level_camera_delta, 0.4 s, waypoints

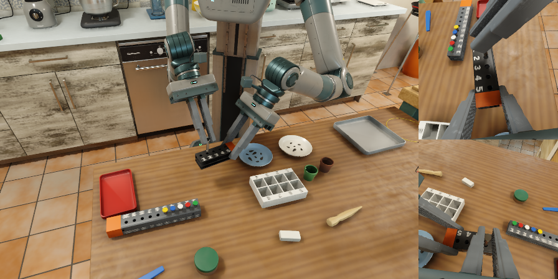R -1 444 535, 30 74 -60, -89 -1 -45, 13. L 64 511 563, -51 82 -26, -45 0 89, 40. Camera 608, 0 64 77, 100 -1 0

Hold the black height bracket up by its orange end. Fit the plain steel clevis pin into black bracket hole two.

R500511500500500500499 L500499500500500501490
